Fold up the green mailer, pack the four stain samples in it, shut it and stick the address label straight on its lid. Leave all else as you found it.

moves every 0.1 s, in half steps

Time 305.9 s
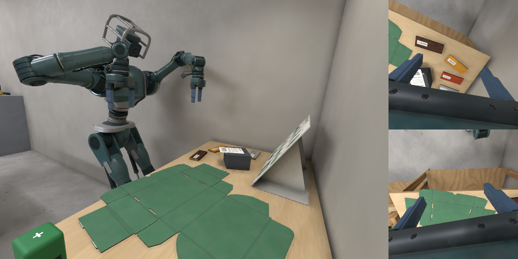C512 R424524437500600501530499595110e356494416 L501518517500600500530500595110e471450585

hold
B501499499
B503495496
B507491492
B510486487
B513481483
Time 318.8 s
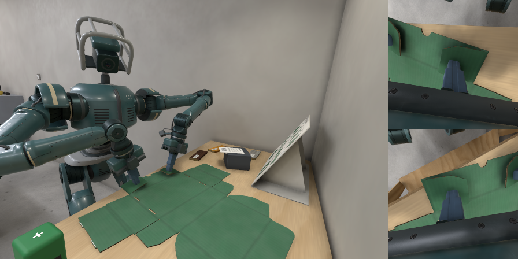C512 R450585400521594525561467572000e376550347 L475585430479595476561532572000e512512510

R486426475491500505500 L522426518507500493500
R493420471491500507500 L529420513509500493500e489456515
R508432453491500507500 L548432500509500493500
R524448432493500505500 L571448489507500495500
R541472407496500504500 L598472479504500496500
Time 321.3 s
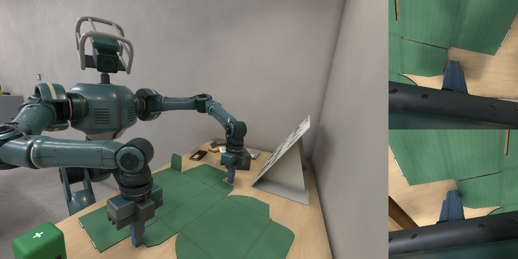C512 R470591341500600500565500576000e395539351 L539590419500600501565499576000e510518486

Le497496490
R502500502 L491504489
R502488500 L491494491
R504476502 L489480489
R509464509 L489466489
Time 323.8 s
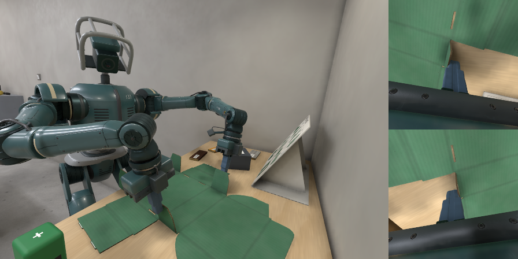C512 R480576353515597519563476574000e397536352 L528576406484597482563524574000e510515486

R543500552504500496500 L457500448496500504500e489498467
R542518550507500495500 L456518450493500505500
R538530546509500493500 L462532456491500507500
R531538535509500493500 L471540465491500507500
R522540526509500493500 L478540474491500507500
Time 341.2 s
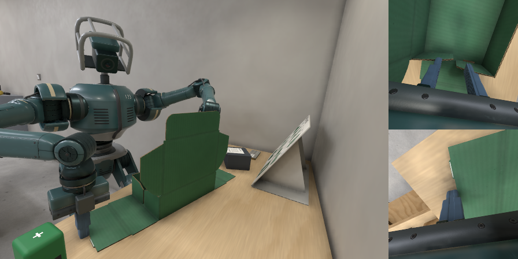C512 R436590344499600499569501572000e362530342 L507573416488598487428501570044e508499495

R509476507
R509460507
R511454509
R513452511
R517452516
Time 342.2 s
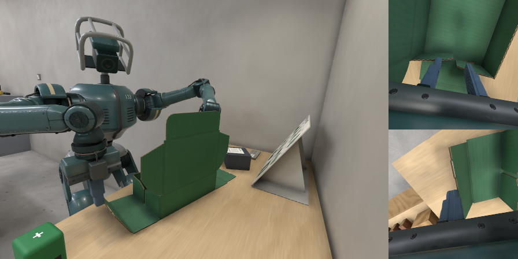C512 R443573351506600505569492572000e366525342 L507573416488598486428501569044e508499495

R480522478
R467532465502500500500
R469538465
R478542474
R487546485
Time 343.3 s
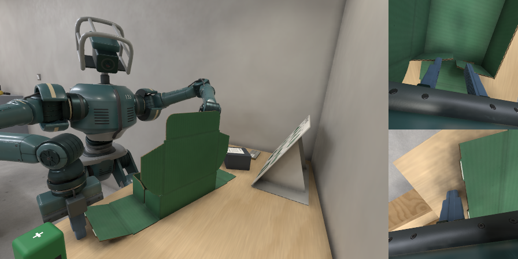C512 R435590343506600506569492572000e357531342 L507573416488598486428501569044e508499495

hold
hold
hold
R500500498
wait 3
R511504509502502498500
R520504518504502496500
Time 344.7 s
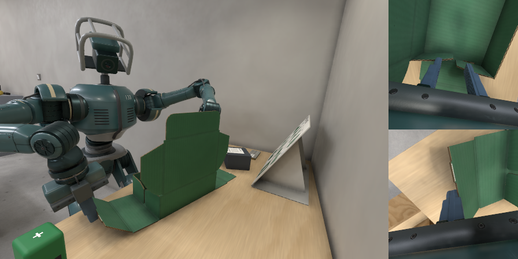C512 R440582349517597518568475569000e356530342 L507573416488598487428501569044e508499495

R526474524509500491510
R526484524509500491500
R524492524509500493524
R522498522504500496500
R522494520498500496525
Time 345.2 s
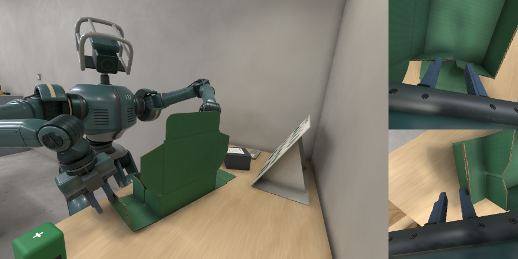C512 R446577355524594524566466567028e358530342 L507573416488598487428501569044e508499495

R522482520493502493500
R524468520489506489526
R530466523486508483500
R536470525484510478519
R539480530482510476500
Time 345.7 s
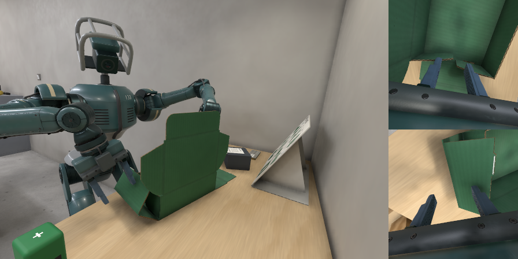C512 R454570361539592510566465567069e359528342 L507573416488598486428501570044e508499495

R545488532482512474509
R547498534482512474500
R549506537482512476496
R548510541482510478500
R545514538484508482486
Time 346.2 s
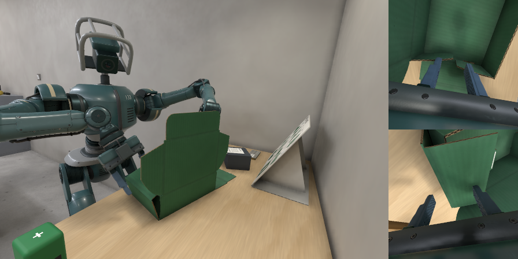C512 R466570371558581490565462566068e366529342 L507573416488598486428501570044e508499495

R533514529489506489500
R524516520
R515520511496500504500
R508524505493500507497
R504524500489500511500
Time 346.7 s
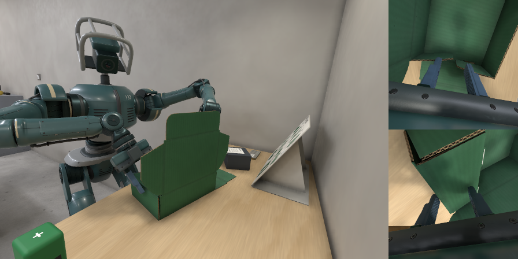C512 R470574375558580483566467568055e375531343 L507573416488598486428501570044e508499495

R502526498487500513497e531488507
R502524498484500517500e535484507
R500522496482500520492e539492510
R499524494478500522500e547492514
R498526496476500524490e551492517
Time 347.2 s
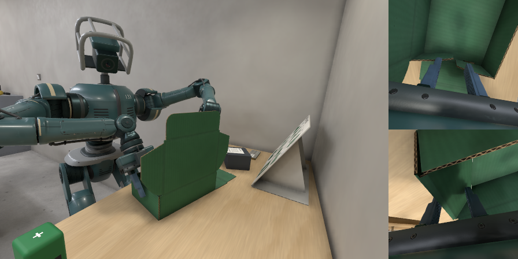C512 R470579374545584469569489571041e384529346 L507573416488598486428501569044e508499495

R497522494478500524500
R497522494480500522490
R495522491484500517489
R497520494491498509490
R497518494498500504490
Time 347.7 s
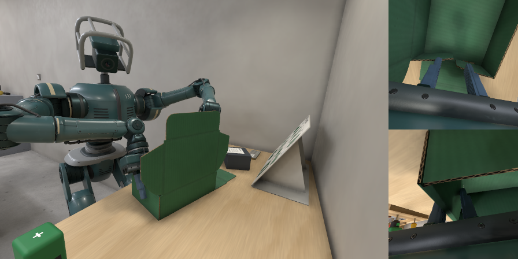C512 R469581373535584459569506572024e392527349 L507573416488598486428501569044e508499495

R495518493502500502490
R504502498498500502490 L502502498500500500500
R504504500495500506490
R504504500495500506490
R498506500495500508491 L500504500
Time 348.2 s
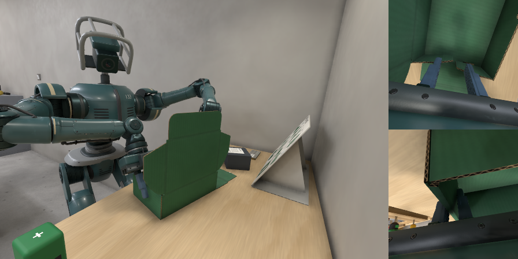C512 R469581373537584461570503572014e390527348 L508572415488598486428501569045e508499495

R498506500495500508492
R500506500495500508495
R500504500495500506495
R500506500498500504495
R498506498502500500500 L500508500
R498508498504500498500
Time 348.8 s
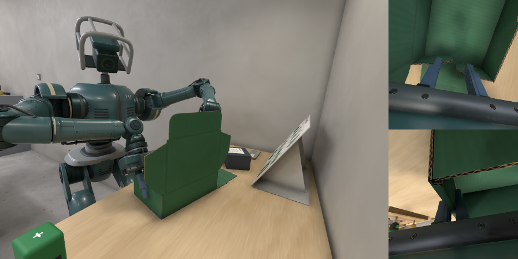C512 R469581373537584461570503572009e390528348 L508573415488598486428501569044e508499495

R496510496506498497500
R496510496509498495500 L502508502
R494512495513498493500
R496514498510498497500
R498514500506496501500
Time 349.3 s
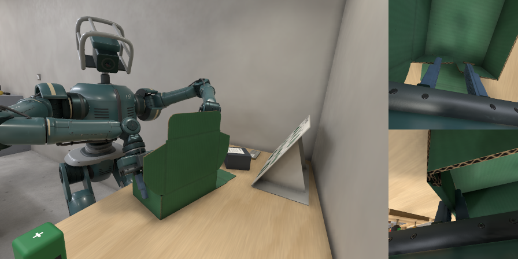C512 R468581372539584462571499571009e388528347 L507573416488598486428502570044e508499495

R500514502502496504500
R500516502497496508500 L502508498
R500516502497496510500
hold
R500516502499498506500
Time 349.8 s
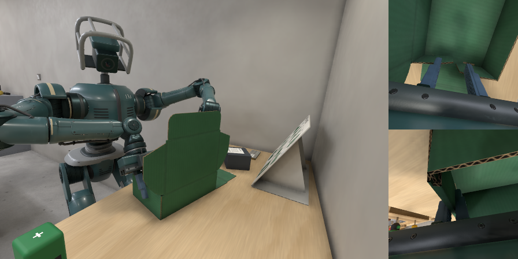C512 R468581372537584461570502571009e389528347 L507573416488598486428501569044e508499495

hold
hold
R500526500499498506508
R500538500
R500544498501498506508
R498542498
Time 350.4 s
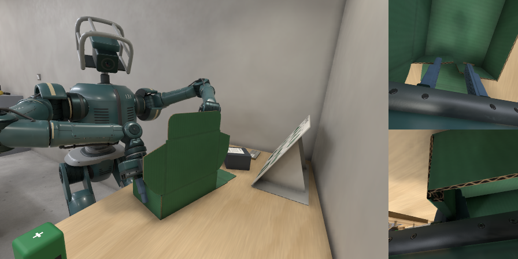C512 R469585372536585462569503572010e389529348 L507573415488598486428502569044e508499495

R498532496
R498530496498498504510
R498526496495500506500
R497522494493500505500
R497524494491500505500
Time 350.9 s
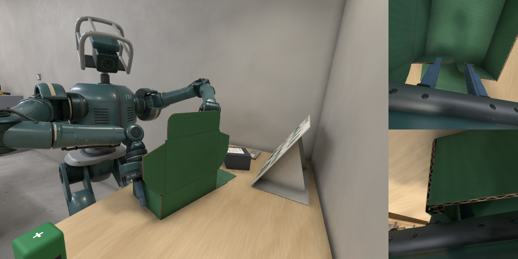C512 R468587372533585460569507572020e390530348 L507573416488598486428502569044e508499495

R497524494491500505500
R499524494494500503500
hold
hold
R502520496498500496490
R504516498501500494480 L502504500
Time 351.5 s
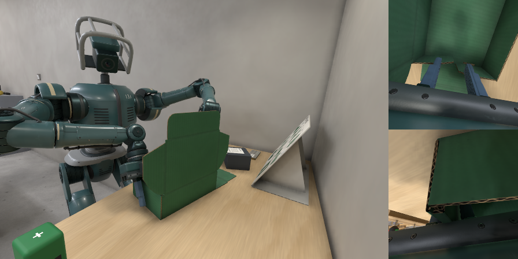C512 R468587372531586460569509572017e391530348 L507573416488598486428502569044e508499495

R504512498503500492500 L504488502
R502510496501502492500 L505470507
R500510496 L505460514500506500500
L502464526500512498489
L496476544498520496500
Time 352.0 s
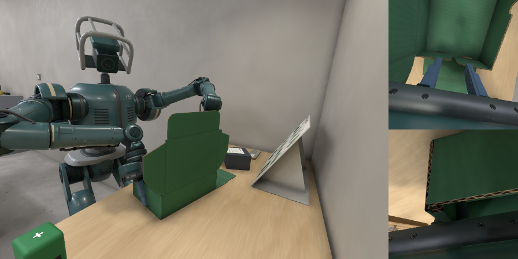C512 R468587372535586463569502572009e389530348 L508566419488598487431501572042e507497499

R500510496494498499500 L492486562499528494485
R497510494494492497500 L489494575499536492500
R491510491494486497500 L489496579499538492494e495500578
R487510489494482499500 L491500577499540492500
R487510489494480499500 L495504574501544490493
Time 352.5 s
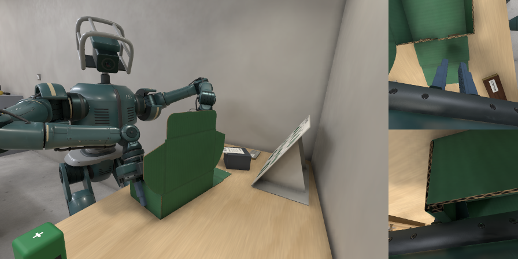C512 R467587372538586466564502577009e386530346 L505564438491599487457508590021e507497518

R487510489494480497500 L500512568503546492500
R487510489494482497500 L504516563503548492496
R487510489494482497500 L513524555505552492500
R487510489496482498500 L520532548505556490497
L522538542507560491500
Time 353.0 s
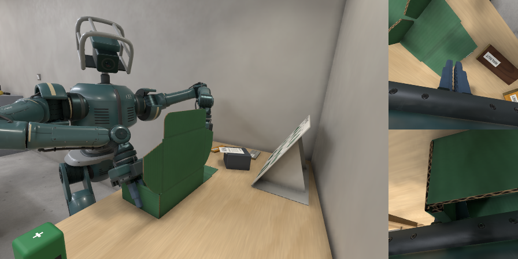C512 R464587370542586472552502586009e379529344 L507569454495600493502507600003e506504531

R497510494494494497500 L524540540509562491495
L527540539509562491500
L527538537507556493500
L516524524505536494500
L507510509
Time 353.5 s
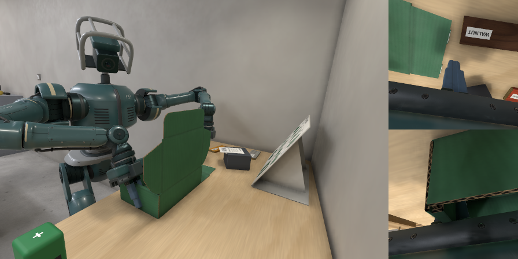C512 R464587370543586473550502586009e378529344 L513578463500600500549500587000e505509536

hold
hold
hold
hold
L498498496
hold
